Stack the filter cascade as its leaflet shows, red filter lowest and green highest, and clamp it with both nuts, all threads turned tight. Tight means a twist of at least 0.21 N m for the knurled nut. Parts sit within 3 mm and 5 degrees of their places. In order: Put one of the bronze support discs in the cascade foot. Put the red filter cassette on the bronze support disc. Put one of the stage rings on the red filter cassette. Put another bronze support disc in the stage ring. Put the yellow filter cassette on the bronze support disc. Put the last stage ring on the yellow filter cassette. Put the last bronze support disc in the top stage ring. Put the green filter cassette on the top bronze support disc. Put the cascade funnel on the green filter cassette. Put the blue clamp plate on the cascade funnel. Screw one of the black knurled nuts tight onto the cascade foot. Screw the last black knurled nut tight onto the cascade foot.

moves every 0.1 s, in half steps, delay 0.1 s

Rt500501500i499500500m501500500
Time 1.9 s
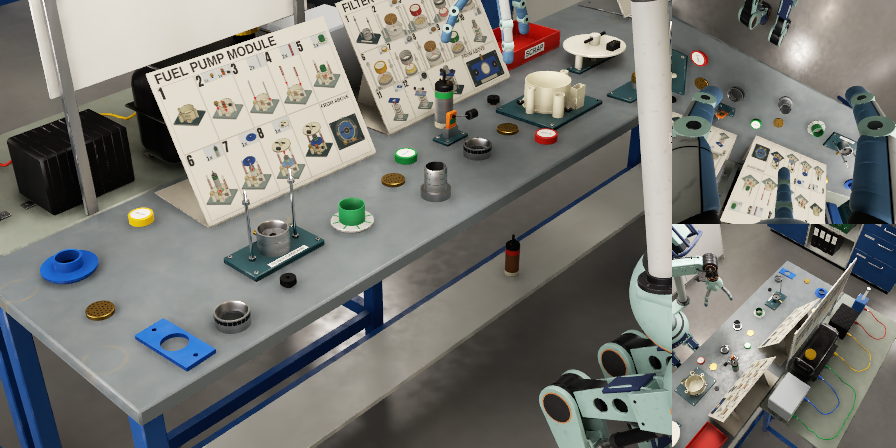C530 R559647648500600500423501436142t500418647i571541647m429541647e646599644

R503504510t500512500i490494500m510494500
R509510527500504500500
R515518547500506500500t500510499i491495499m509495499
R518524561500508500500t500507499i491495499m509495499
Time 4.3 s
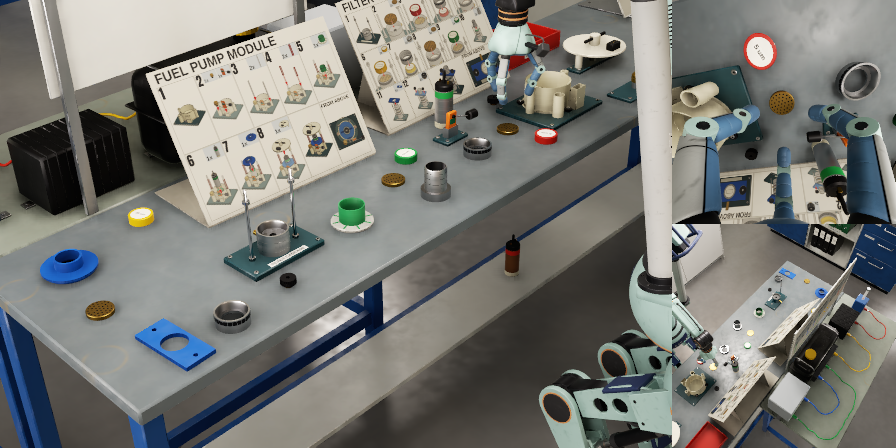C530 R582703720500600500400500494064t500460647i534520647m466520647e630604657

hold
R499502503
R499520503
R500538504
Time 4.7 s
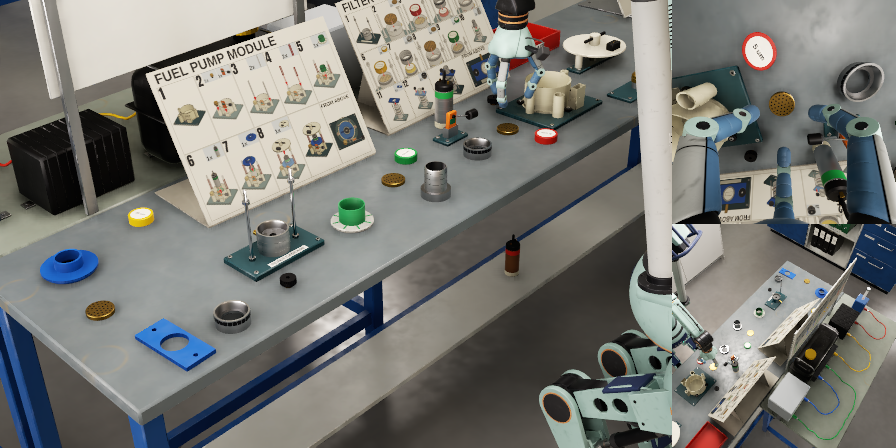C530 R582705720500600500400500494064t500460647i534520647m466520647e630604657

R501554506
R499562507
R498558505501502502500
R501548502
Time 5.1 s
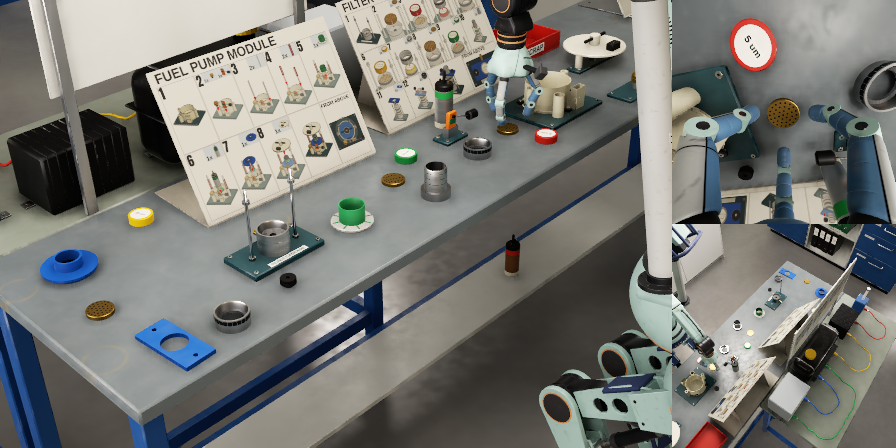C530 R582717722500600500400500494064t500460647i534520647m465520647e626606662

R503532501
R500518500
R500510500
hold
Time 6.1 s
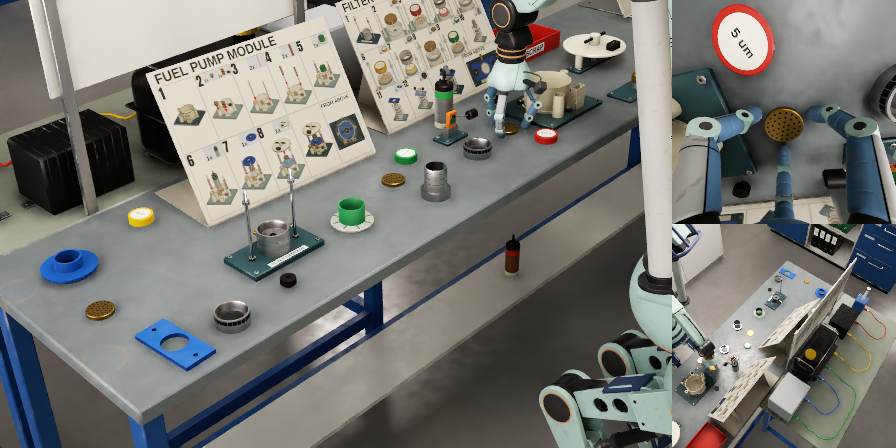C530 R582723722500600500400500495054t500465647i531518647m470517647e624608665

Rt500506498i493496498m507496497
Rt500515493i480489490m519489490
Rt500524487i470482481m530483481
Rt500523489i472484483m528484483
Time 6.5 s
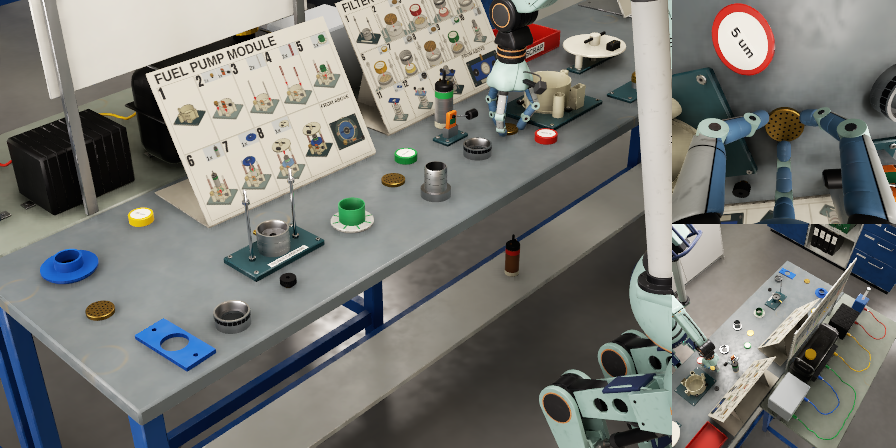C530 R582723722500600500400500495039t500472646i525514646m477513645e624608665

Rt500516494i479488490m520489490
Rt500514494i479488489m520489489
Rt500515493m521488488
R500506500t500516493i477487488m522487487
R500490500t500517493i477486487m523487487
R502468499t500518492i476486486m524486486
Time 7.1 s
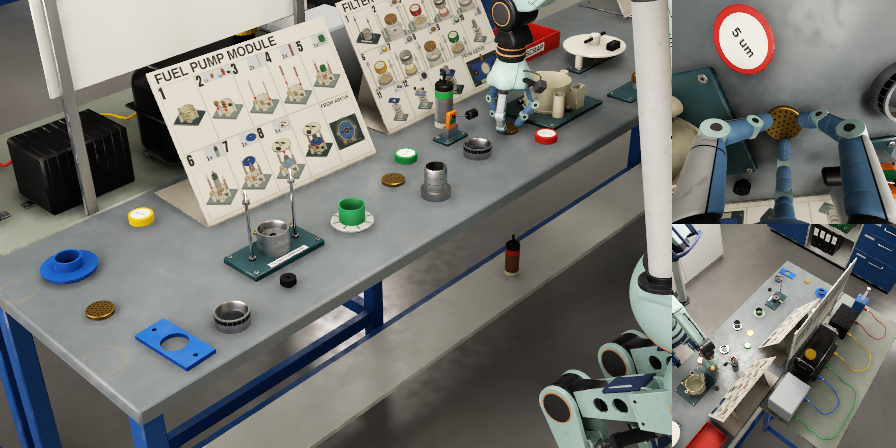C530 R582723722500600501400500495032t500477644i522513645m480511644e624608664

R502442499t500519491i475485485m525486485
R501424497500498500500t500520490i474485484m526486483
R499412494i473484483m527485482
R497404490498496501500t500521489i472484482m528485481
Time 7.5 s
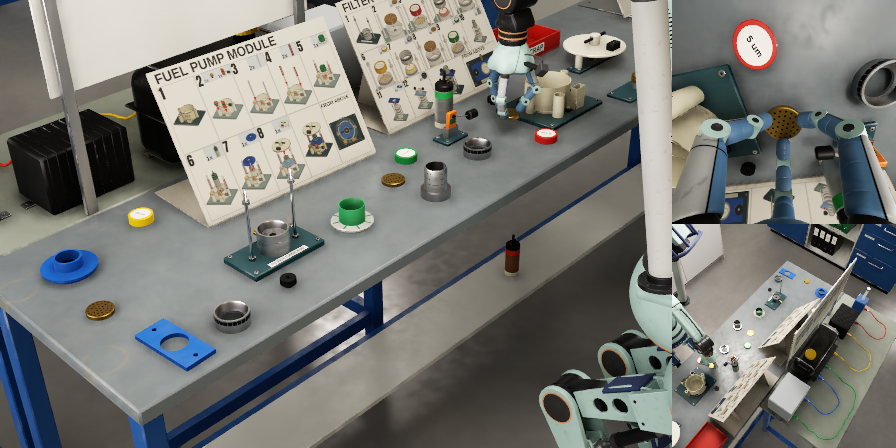C530 R582714722499600501400499495032t500476645i521513645m479511645e628605660

R495404480497496499500
R495408466499496498500
R492418449500494500500
R488428438500494500500
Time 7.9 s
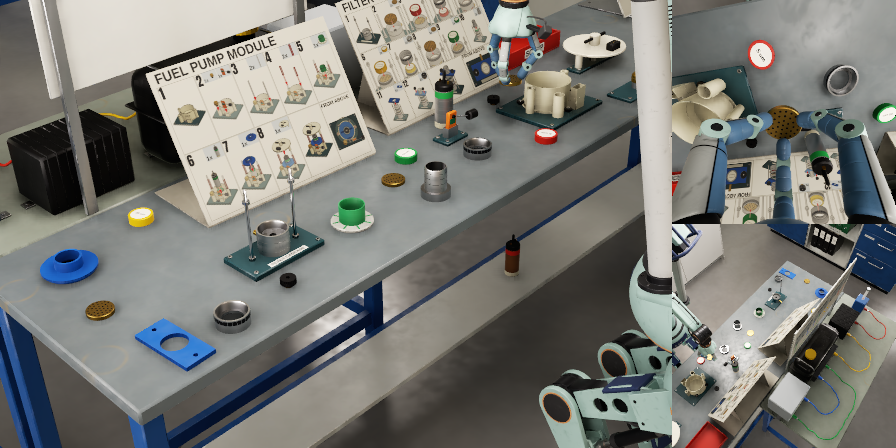C530 R581690717500600500400500491032t500476645i521513645m479511645e634601651

R486446425499494498500
R484462419
R487478425498496501500
R488490433
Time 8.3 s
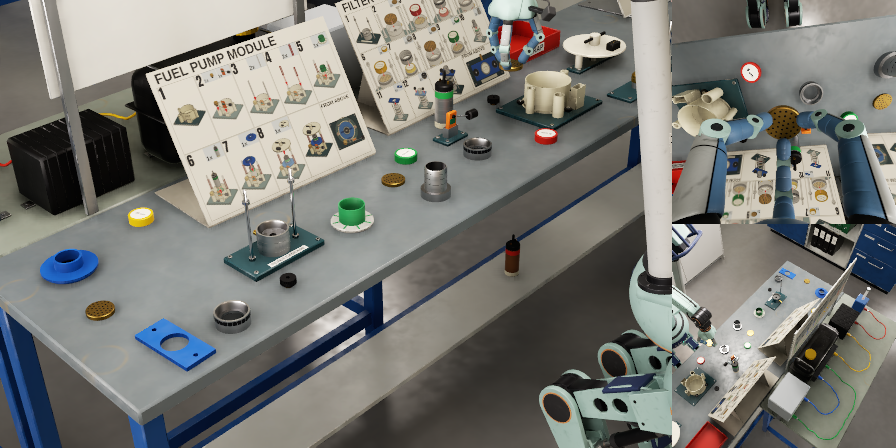C530 R578678701500600501401500487032t500476645i521513645m479511645e642599643

R489496449
R492498465497498499500
R496500481
hold
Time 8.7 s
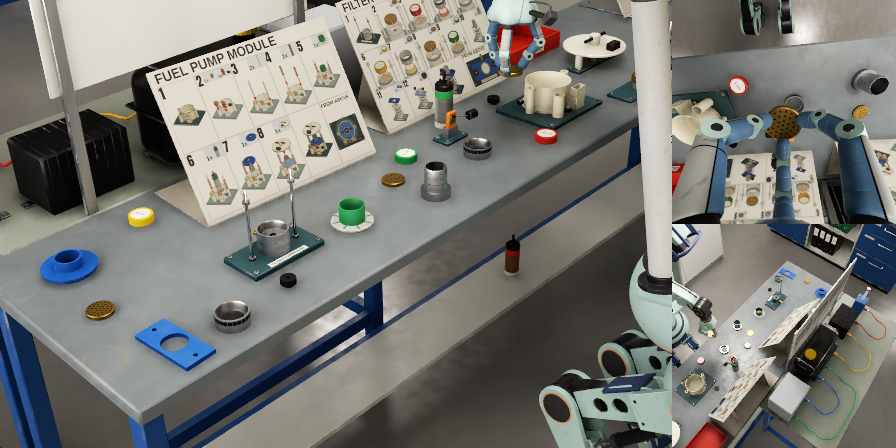C530 R575676690500600501401500486032t500476645i521513645m479511645e647598640

hold
hold
hold
B500502500
B501505500
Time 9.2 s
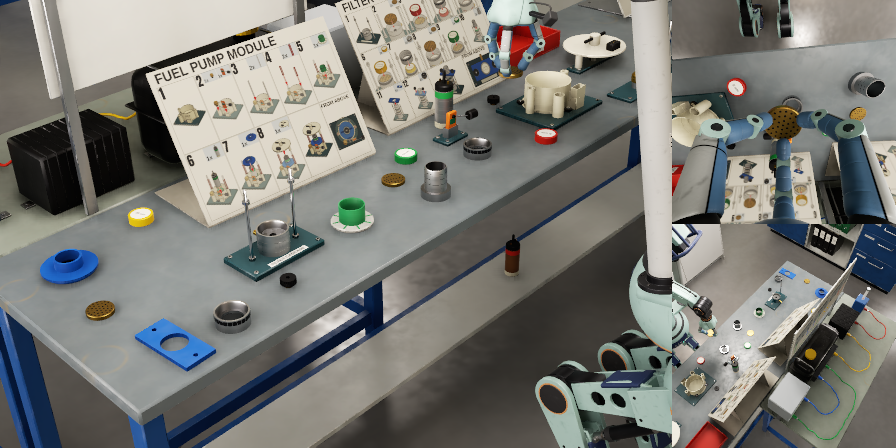C530 R575676689500600500401500485032t500476645i521513645m479511645e647598640

B502508501
B502511501
B502513501
B502515501
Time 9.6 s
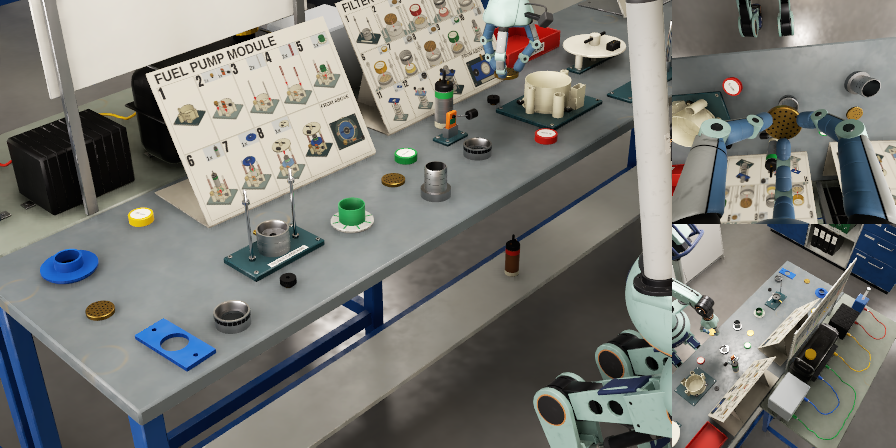C530 R572676687500600500401500485032t500476645i521513645m479511645e644598638

B503518501
B504520501
B504522502
B504524502
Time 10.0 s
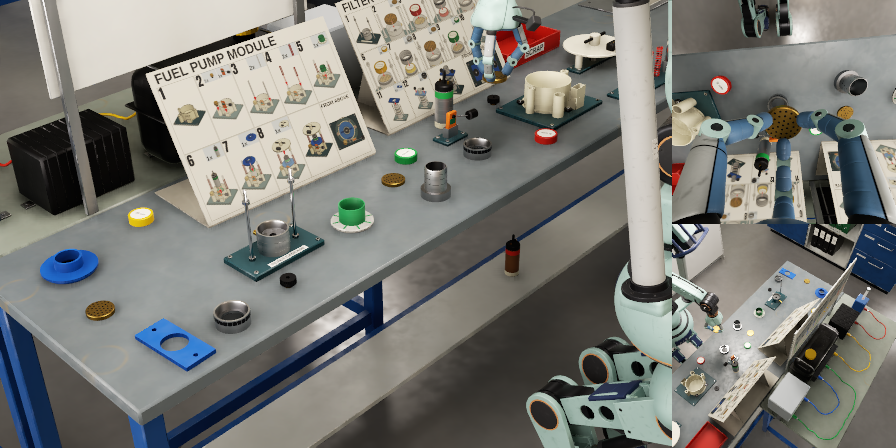C530 R565676683500600500401500485032t500476645i521513645m479511645e637598634

B504527502
B505529502
B505530502
B505531502
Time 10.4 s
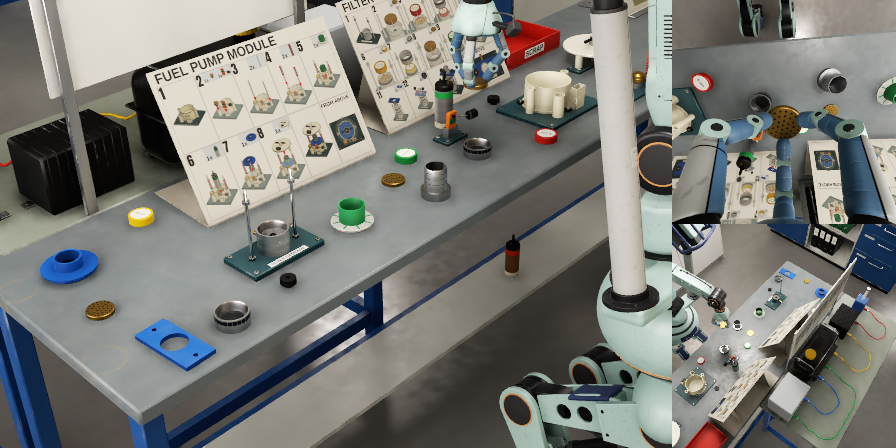C530 R555676676500600500401500484032t500476645i521513645m479511645e627598628

B505533502
B506534502
B506536502
B506537503
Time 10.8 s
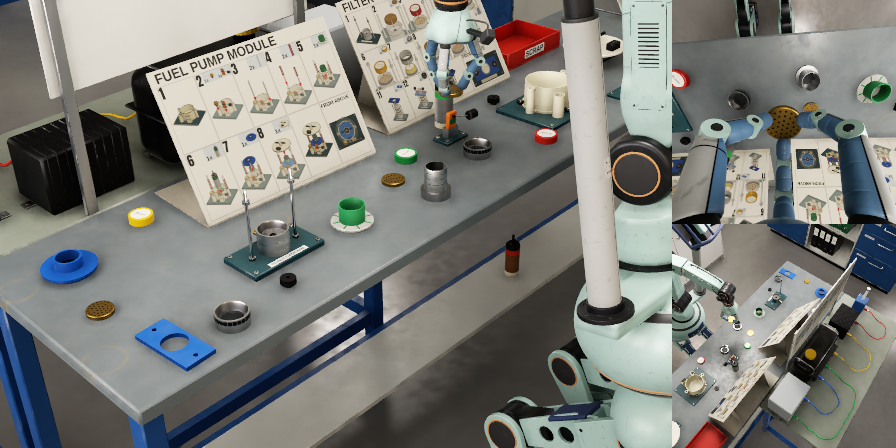C530 R542676668500600500401500484032t500476645i521513645m479511645e615598621

B506538503
B507538503
B507539502
B507539502
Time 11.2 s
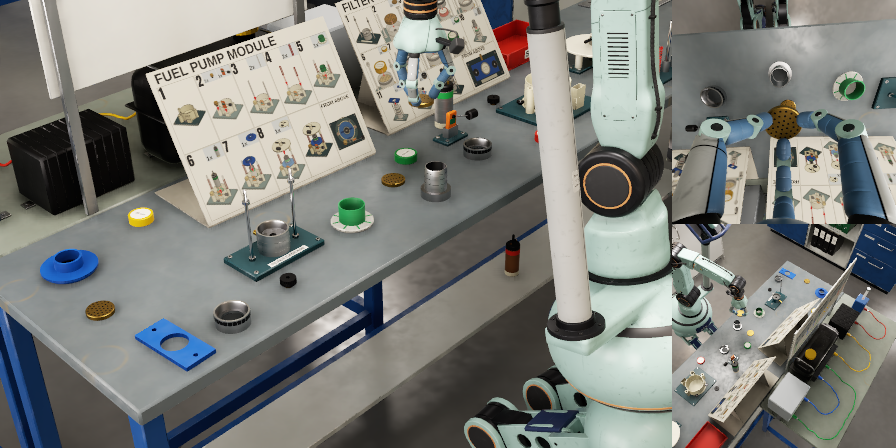C530 R527676659500600500401500483032t500476645i521513645m479511645e600598612

B506540503
B506540503
B507539503
B507539503
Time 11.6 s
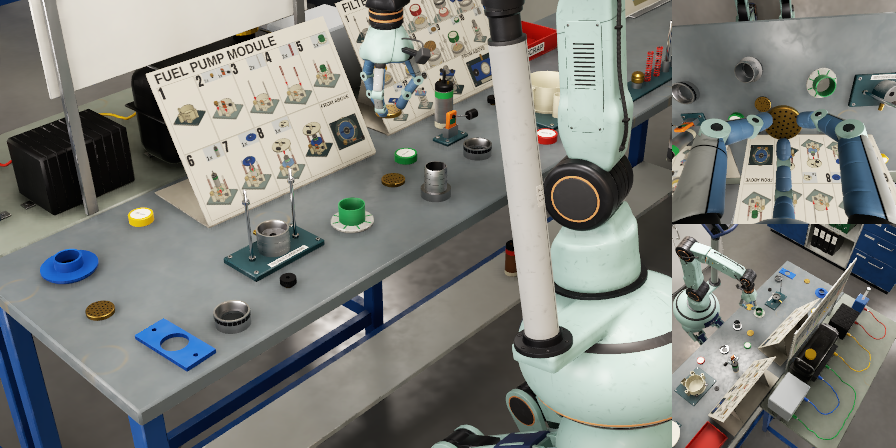C530 R512676649500600500402500482032t500476645i521513645m479511645e585598602

B506538502
B506537502
B506537503
B506536503
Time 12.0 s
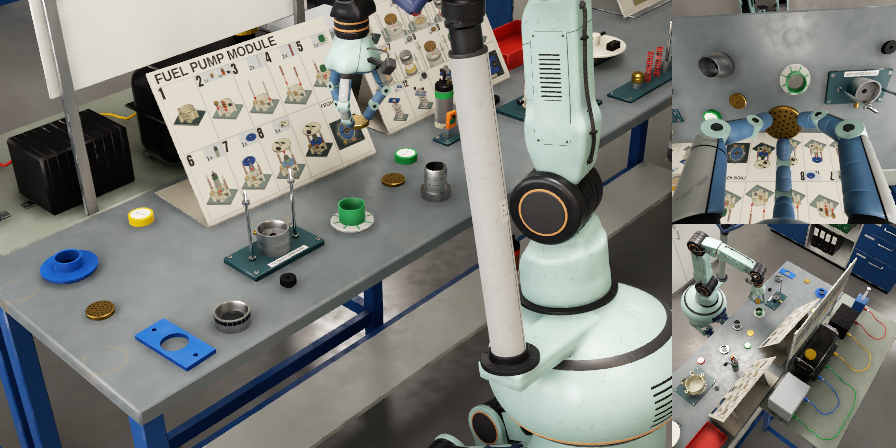C530 R497676639500600500402500481032t500476645i521513645m479511645e571598593

B506535502
B506533502
B505532502
B505531502
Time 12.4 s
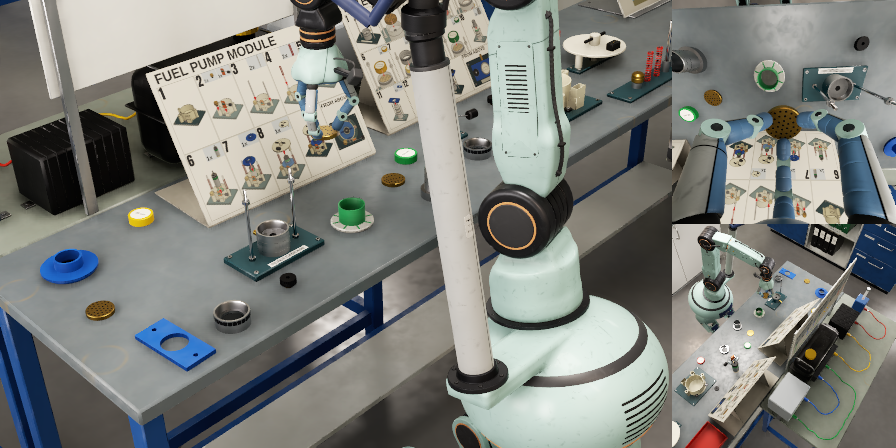C530 R483676630500600500402500481032t500476645i521513645m479511645e557598585

B505528502
B505527502
B504525502
B504523502
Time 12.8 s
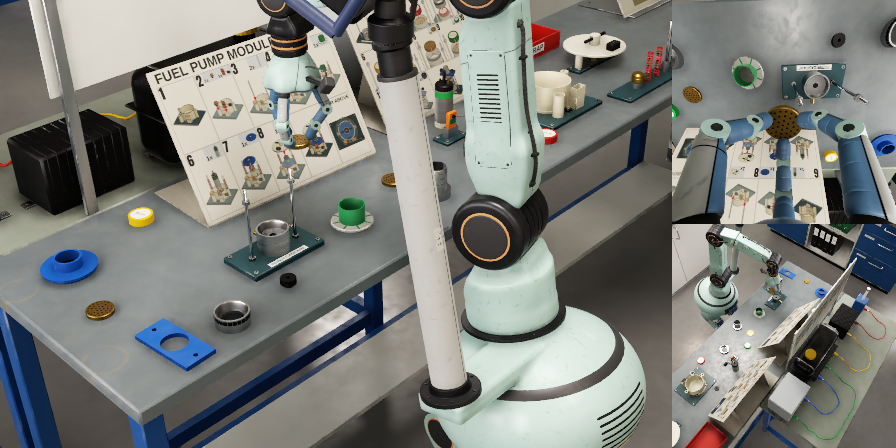C530 R472676623500600500402500480032t500476645i521513645m479511645e546598578

B503520501
B503518501
B503516501
B502514501
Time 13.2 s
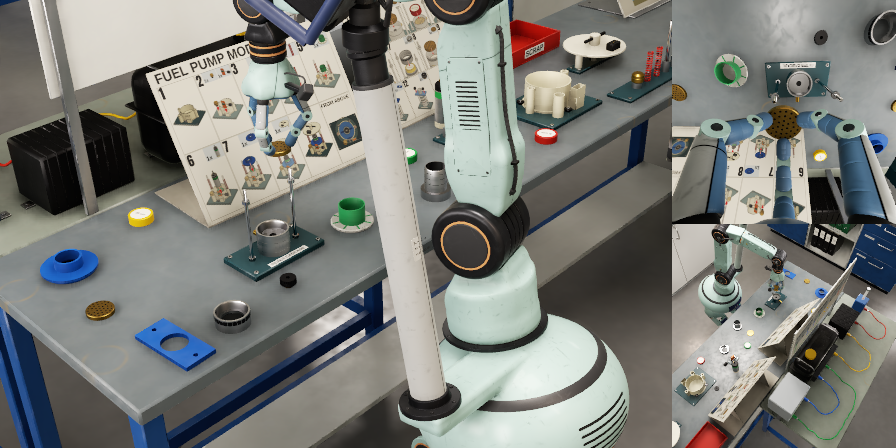C530 R464676617500600500402500479032t500476645i521513645m479511645e539598573

B502511501
B501508501
B501506500
hold
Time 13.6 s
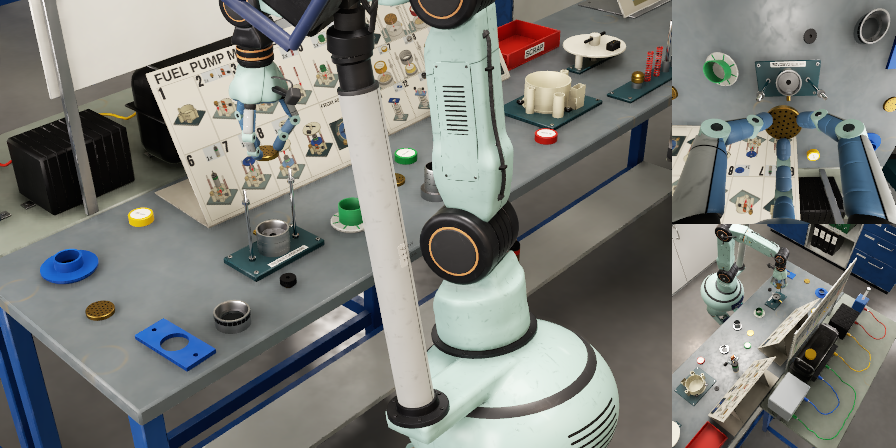C530 R460676614500600500402500479032t500476645i521513645m479511645e534598570

hold
hold
hold
hold
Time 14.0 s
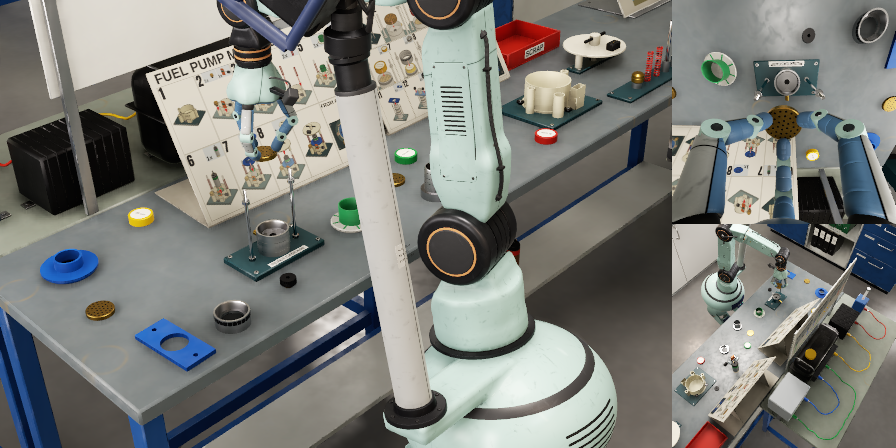C530 R459676614500600500402500479032t500476645i521513645m479511645e534598569

R506504485500498500500
R514510472
R513518474500498500500
R507524487500498500500
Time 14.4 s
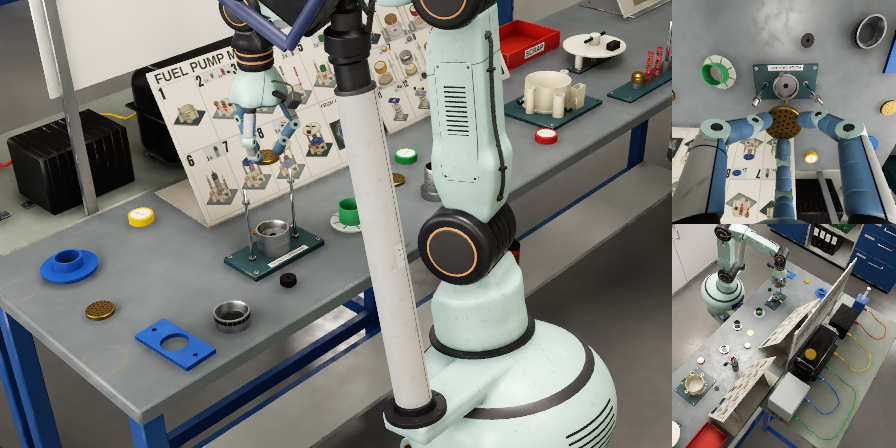C530 R461677611500600500402500478032t500476645i521513645m479511645e536598568

R502516495
hold
hold
R500500500
